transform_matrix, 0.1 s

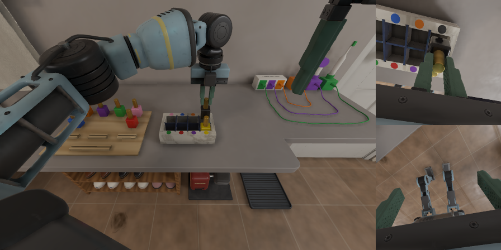R 422 -100 328, 0 0 -100, 0 -100 0, 110. L 640 124 137, 1 0 -100, 35 -94 0, 16. Base. Camera 220 30 405, 69 27 -67, 36 -93 0
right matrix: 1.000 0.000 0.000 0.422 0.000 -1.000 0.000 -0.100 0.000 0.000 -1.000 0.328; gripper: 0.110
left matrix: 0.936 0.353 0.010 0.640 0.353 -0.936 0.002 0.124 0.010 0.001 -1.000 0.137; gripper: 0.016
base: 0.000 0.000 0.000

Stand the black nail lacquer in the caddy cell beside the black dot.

right matrix: 1.000 0.000 0.000 0.422 0.000 -1.000 0.000 -0.100 0.000 0.000 -1.000 0.329
left matrix: 0.936 0.353 0.010 0.639 0.353 -0.936 0.003 0.124 0.010 0.001 -1.000 0.126; gripper: 0.000
